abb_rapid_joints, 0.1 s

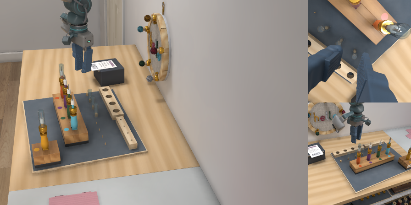R joints -37 41 91 2 48 -4, 507 367 178, -2 1 -100, -64 77 2, 28. Torso joints 249. Base. Camera 625 -1000 822, 11 86 -51, 99 -10 4
MoveAbsJ [-37.1,41.3,91.4,1.7,47.5,-3.9], vmax, fine, tool0;
g_MoveTo 28.1;
Set_torso [248.8];
Set_base [0.0,0.0,0.0];

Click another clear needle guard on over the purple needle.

MoveAbsJ [-38.1,46.2,87.5,0.8,46.0,-13.6], vmax, fine, tool0;
Set_base [0.1,0.0,0.0];
